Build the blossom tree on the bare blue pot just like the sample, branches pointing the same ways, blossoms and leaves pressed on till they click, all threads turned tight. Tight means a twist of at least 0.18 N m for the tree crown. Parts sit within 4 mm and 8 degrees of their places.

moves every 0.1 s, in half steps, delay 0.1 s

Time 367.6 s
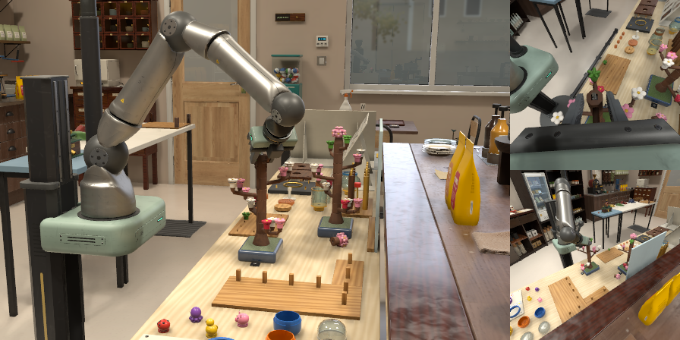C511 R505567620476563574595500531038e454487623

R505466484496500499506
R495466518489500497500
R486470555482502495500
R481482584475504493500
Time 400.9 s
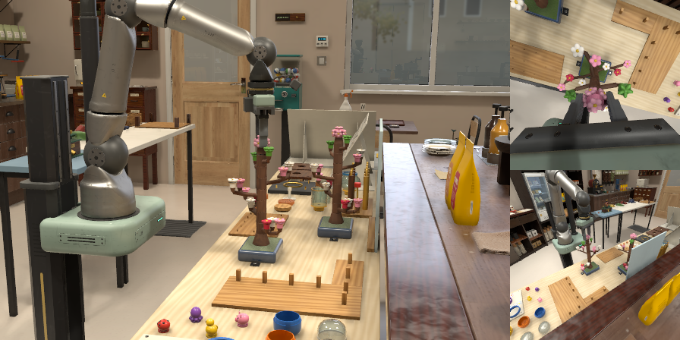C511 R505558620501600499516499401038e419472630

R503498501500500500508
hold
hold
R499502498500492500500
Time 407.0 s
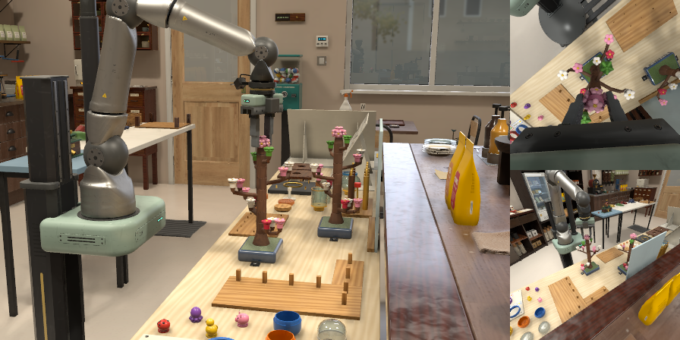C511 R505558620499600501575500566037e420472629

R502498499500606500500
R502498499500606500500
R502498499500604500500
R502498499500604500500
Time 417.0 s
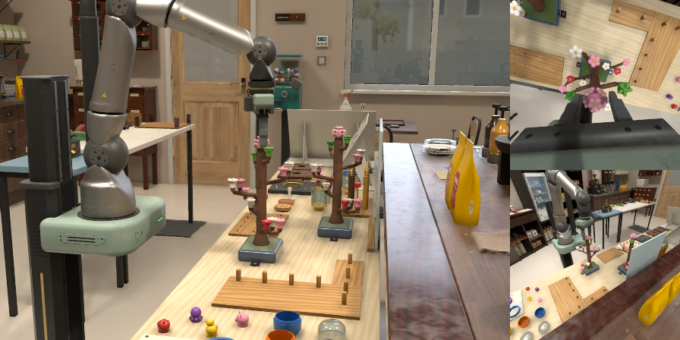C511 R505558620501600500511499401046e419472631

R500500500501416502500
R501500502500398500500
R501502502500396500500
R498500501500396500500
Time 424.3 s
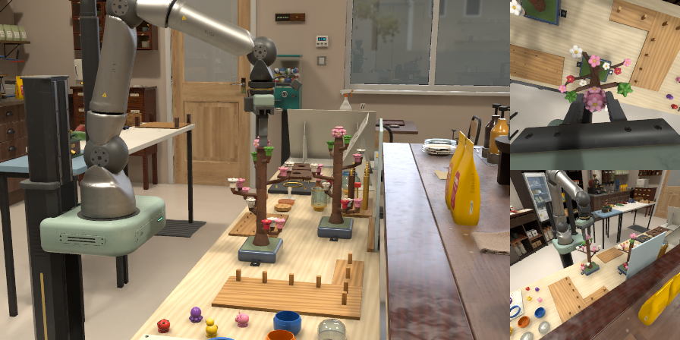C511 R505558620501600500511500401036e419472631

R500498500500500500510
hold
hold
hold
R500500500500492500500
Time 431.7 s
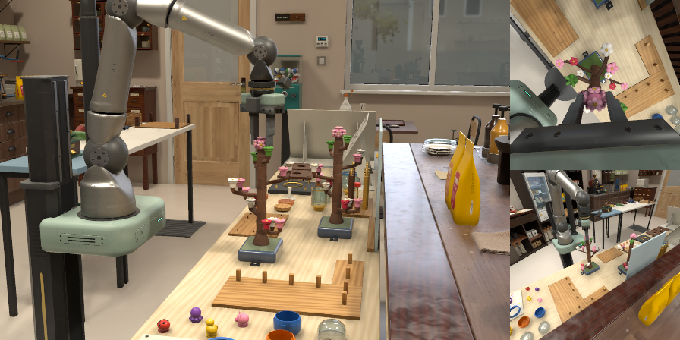C511 R505558620501600500574500433037e419472631

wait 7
R500502500
hold
hold
R500502500500536500500
R500502500500572500500
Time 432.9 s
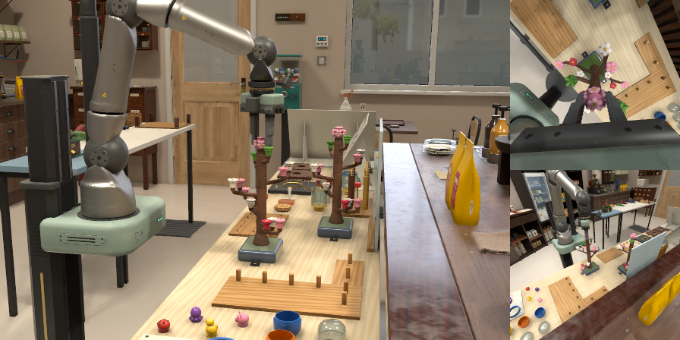C511 R505558620501600500573500432036e419472631

R499502498500586500505
R500502500500580500505
R500500500500552500500
R500500500500520500505
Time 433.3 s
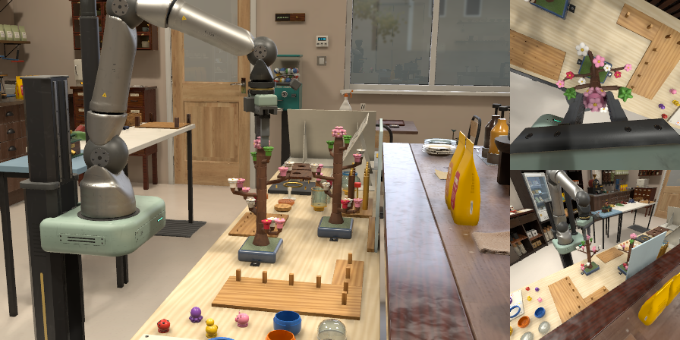C511 R505558620501600500522500402037e419472631

hold
R500500500500502500505
hold
hold
R500500500500500500512
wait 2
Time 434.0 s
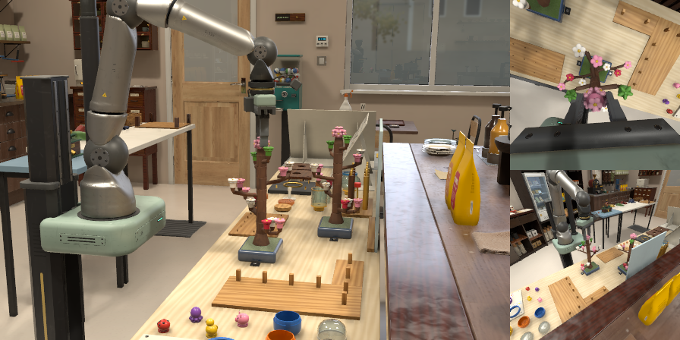C511 R505558620501600500519500402041e419472631

hold
R500492500
R500478500
R500462500500500500540
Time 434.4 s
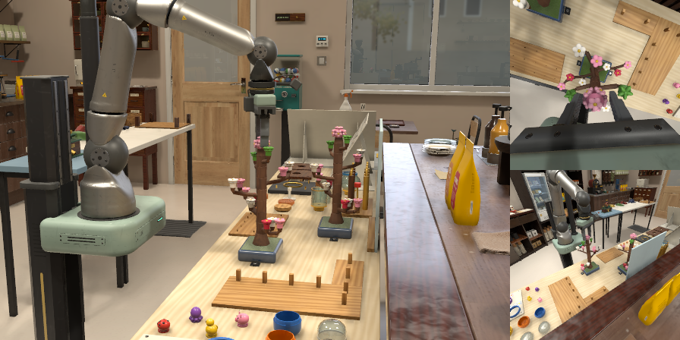C511 R505557620501600500519500402048e419472631

R498448501500500500540
R490440501500500500540
R476438503500500500523
R456444506
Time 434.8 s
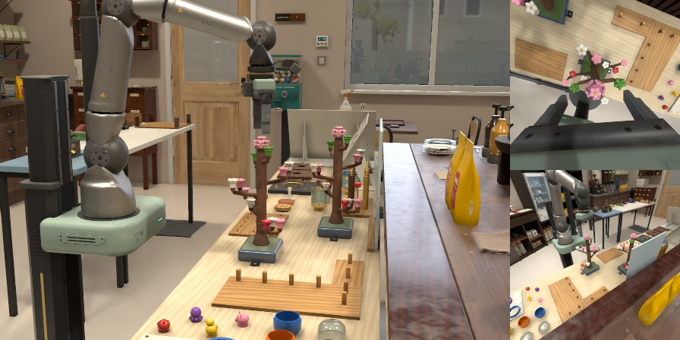C511 R504547620501600500519500402097e416472631

R436452510
R432466509
R447482506e447500513
R470494503
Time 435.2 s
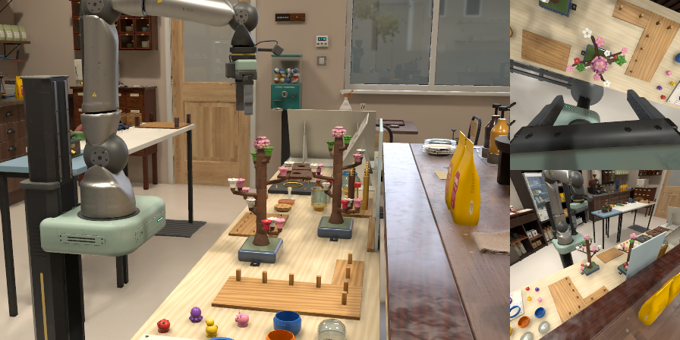C511 R492536621501600500519500402110e402471632

R488500502
hold
hold
hold
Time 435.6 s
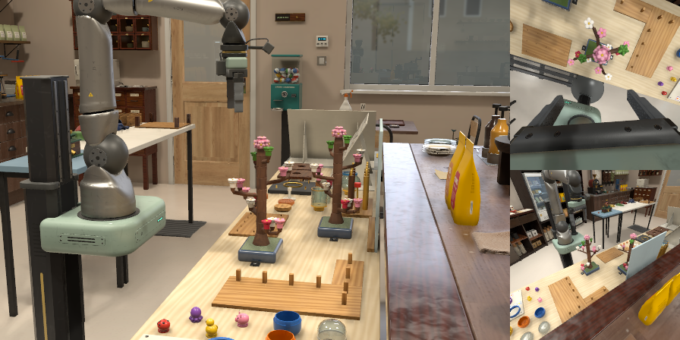C511 R488535622501600500519500402110e398471634

R500500500
hold
hold
hold
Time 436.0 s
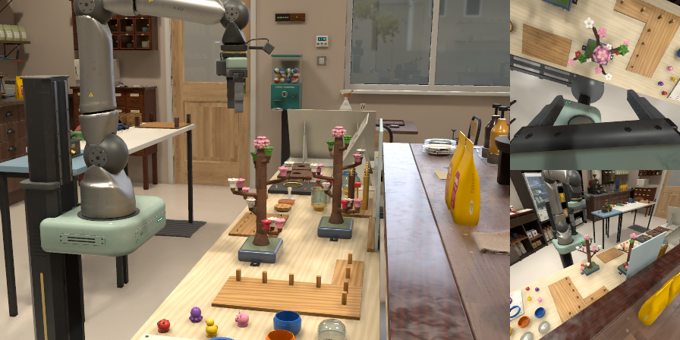C511 R488535622501600500519500402110e398471634

hold
hold
hold
hold
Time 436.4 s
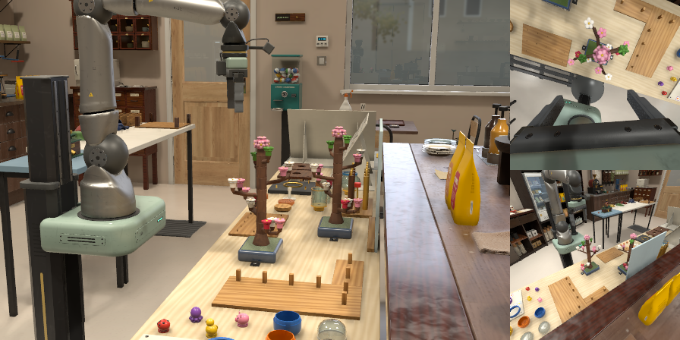C511 R488535622501600500519500402110e398471634

done
